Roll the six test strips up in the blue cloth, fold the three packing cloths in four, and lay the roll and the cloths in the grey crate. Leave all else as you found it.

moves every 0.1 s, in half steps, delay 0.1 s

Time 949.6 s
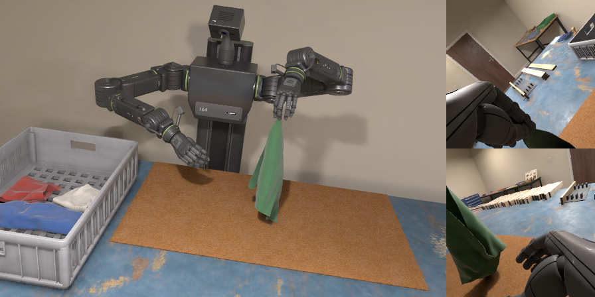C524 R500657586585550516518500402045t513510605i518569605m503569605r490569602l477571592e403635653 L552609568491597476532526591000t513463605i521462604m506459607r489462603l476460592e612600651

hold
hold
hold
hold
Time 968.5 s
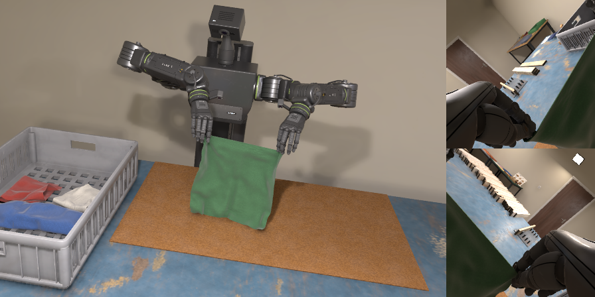C524 R501635570507596474526473407000t509538605i519542605m501541607r490538602l477540592e427597645 L558635565489596475540527588000t513462605i521462604m506459607r489462603l476460592e620613654

R501536554509500501500 L502538556507500497500
R502538556508500503500 L502538556507500497500
R502538556508500503500 L503538554508500496500
R501540554508500503500 L502538553508502496500
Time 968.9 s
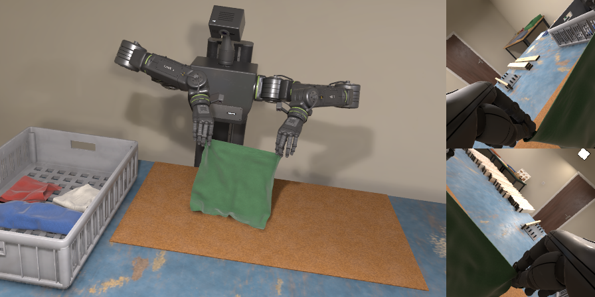C524 R501642579506597477526477406000t509538605i519542605m501542607r490538602l477540592e425596646 L559642575490597478540524589000t513462605i521462604m506459607r489462603l476460592e624615659

R502538553509500501500 L502538553508502496500
R502540553509500501500 L501540554508500496500
R503540554509500501500e498504499 L501540554508500496500
R502540553510500503500 L502540553510500497500
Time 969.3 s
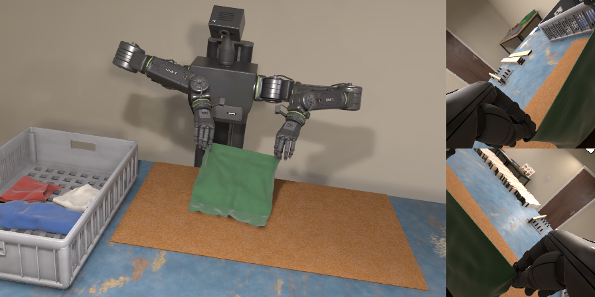C524 R502649588505598482526481405000t509538605i519542605m501542607r490538602l477540592e423598646 L560649584492598483541519589000t513462605i521462604m506459607r489462603l476460592e627618664

R502540553510500503500 L502540553510500497500
R502540553510498503500 L503540551511500495500
R503542551510498503500 L502540553511500495500
R501540550510500503500 L501540550511502495500
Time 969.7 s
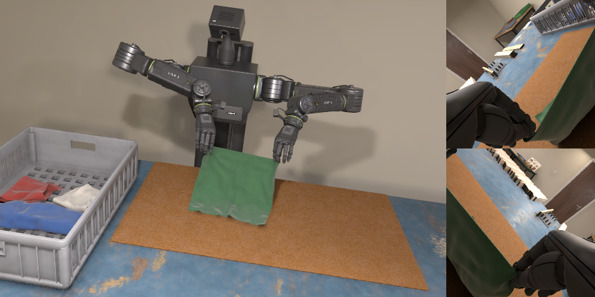C524 R503656597504599487526487404000t509538605i519542605m501542607r490538602l477540592e423599646 L561656593494599488541514590000t513462605i521462604m506459607r489462603l476460592e630620668

R501540550510500503500 L501538550511500495500
R502536546509500504500e507504493 L502534546508500496500
R501530540508500503500e509502494 L501530540508500496500
R502522531506500502500 L501524530
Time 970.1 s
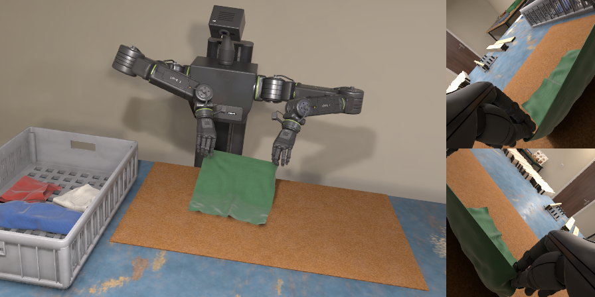C524 R503663606502600493526493404000t509538605i519542605m501542607r490538602l477540592e424601645 L561663601497600493541507591000t513462605i521462604m506459607r489462603l476460592e632623672

R501516523504500501500 L499516522504500498500
R498510513 L498508513503500500500
hold
hold
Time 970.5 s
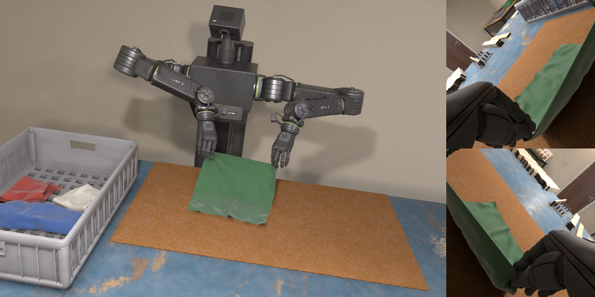C524 R504667610501600496527496404000t509538605i519542605m501542607r490538602l477540592e425601644 L562667605498600496541504591000t513462604i521462604m506459607r489462603l476460592e632624674

hold
hold
R496498492503500500500 L497500490501502498500
R491500481504502501500 L492500477504502498500
R485502470506504502500 L488500465504502498500
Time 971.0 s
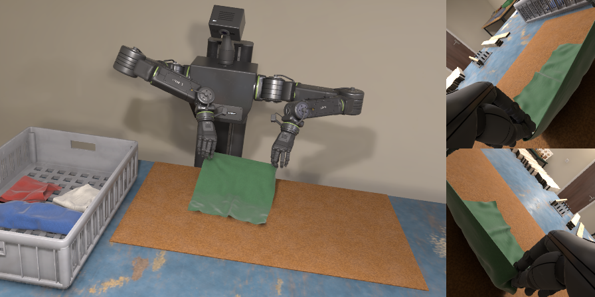C524 R504667610501600497527496404000t509538605i519542605m501542607r490538602l477540592e425601644 L561667605498600497541504591000t513462604i521462604m506459607r489462603l476460592e632624673

R482504463508504503500 L485500455504502498500e478478455
R483504458509504501500 L485502452504502498500e476478454
R486504458509502501500 L485502452505504496500
R486506458509502501500 L485502452505504496500
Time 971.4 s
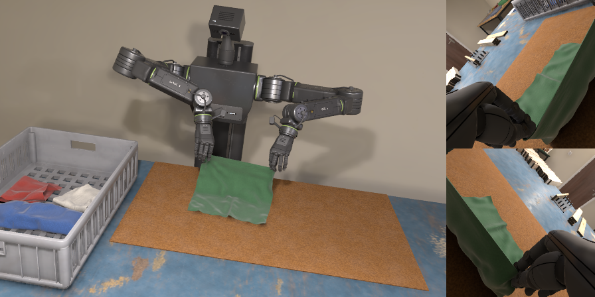C524 R501668604500600501525501403000t509538605i519542605m501542607r490538602l477540592e424602644 L559667598499600500543501590000t513462604i521462604m506459607r489462603l476460592e629621666

R487506456509502501500 L486502451505502496500
R487508456509502501500 L486504451507502497500
R490508456510502503500 L487506452508502496500
R491512457509502504500e521510488 L487508452509502494500
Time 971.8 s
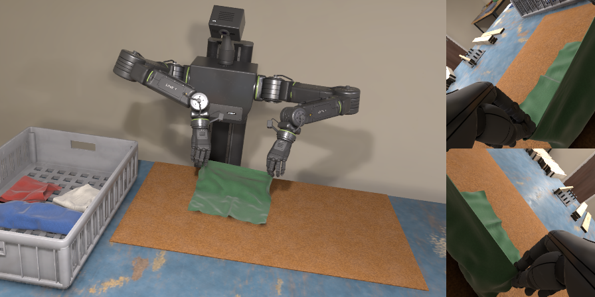C524 R499669596499600507523507403000t509538605i519542605m501542607r490538602l477540592e425604643 L557668589502600504544496590000t513462604i521462604m506459607r489462603l476460592e624619658

R493512458509502504500 L489510453509502494500
R492516460509502501500 L489512453509502494500
R491520461509500501500 L489514453509502494500
R489524463510500503500 L488520455509502494500
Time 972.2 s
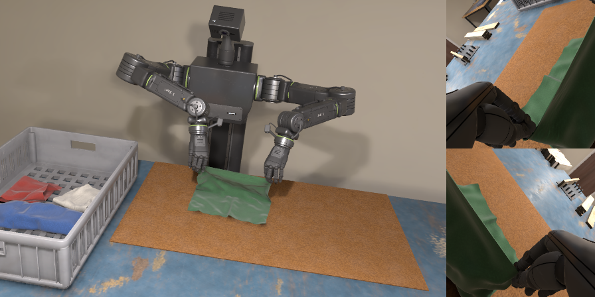C524 R498671588497599513522514403000t509538605i519542605m501542607r490538602l477540592e429606640 L555670581505599510545489589000t513462604i521462604m506459607r489462603l476460592e617618650

R491526464510502503500 L488524458509500494500
R493528465510502503500 L489528460509500494500
R493528465509502501500 L491530461509500494500
R493530468509500501500 L491532461511502495500
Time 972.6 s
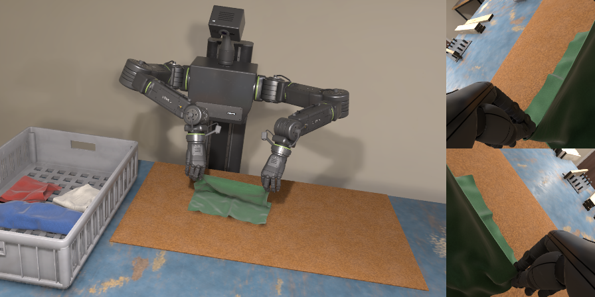C524 R496676582496598520521521404000t509538605i519542605m501542607r490538602l477540592e432611638 L554674573508598516545482587000t513462604i521462604m506459607r489462603l476460592e610618643

R492532470509502501500 L489532463509502494500e449508461
R492534473510502503500 L490534466509502494500
R492534473509502504500 L490536469509502494500
R491536474508500503500 L491538471509502494500
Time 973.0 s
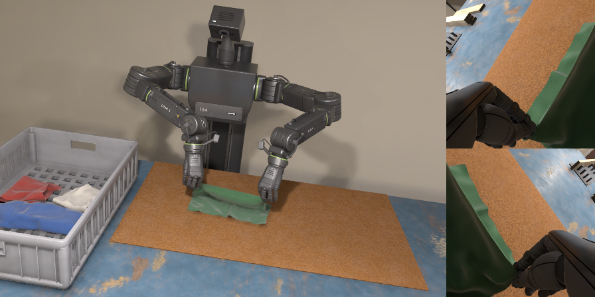C524 R495682576495596526520527406000t509538605i519542605m501542607r490538602l477540592e436617635 L552680566511597522545475586000t513462604i521462604m506459607r489462603l476460592e602620636

R493536475506500502500 L491540471509502494500
R495536479507502500500 L491540474506500495500
R496532482506502502500 L493540478506500495500
R495526487e527524492 L494532484
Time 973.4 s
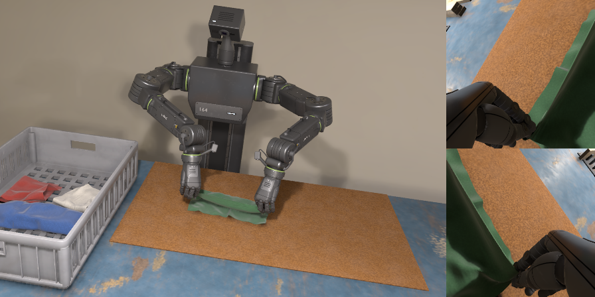C524 R494688572494595531519532407000t509538605i519542605m501542607r490538602l477540592e441622634 L551687561515595528545469583000t513462604i521462604m506459607r489462603l476460592e594624631

R497520490502500501500e522514496 L497522490
R498510496 L498512496501500498500
hold
hold
